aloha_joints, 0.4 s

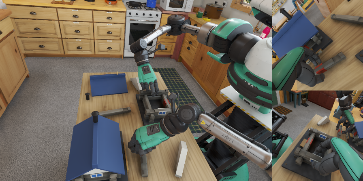R joints 95 80 -88 110 126 -69 -49, 415 -239 810, -29 10 -95, 26 96 2, 14, tips 15 32 124, 23 61 125, 6 61 125, -10 43 56, -22 42 51. L joints 86 30 -79 98 46 -67 49, 588 0 775, 0 0 -100, -93 37 0, 31, tips 15 -23 124, 24 -69 125, 6 -69 125, -10 -40 66, -22 -39 60. Torso joints 141. Base. Camera 798 275 1280, -39 -70 -60, -90 42 10
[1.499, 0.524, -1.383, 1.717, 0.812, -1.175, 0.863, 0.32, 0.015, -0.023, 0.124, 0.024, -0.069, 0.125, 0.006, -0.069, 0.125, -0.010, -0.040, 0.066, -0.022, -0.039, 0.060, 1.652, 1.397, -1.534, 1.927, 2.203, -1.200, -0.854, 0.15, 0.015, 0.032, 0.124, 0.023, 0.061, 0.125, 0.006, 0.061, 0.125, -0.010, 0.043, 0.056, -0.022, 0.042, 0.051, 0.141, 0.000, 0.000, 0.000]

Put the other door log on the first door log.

[1.491, 0.523, -1.398, 1.706, 0.798, -1.154, 0.869, 0.18, 0.015, -0.029, 0.124, 0.024, -0.060, 0.125, 0.006, -0.061, 0.125, -0.010, -0.040, 0.066, -0.021, -0.039, 0.060, 1.642, 1.394, -1.539, 1.923, 2.199, -1.189, -0.864, 0.00, 0.017, 0.046, 0.120, 0.022, 0.053, 0.123, 0.006, 0.054, 0.123, -0.010, 0.043, 0.056, -0.021, 0.042, 0.051, 0.141, 0.000, 0.000, 0.000]
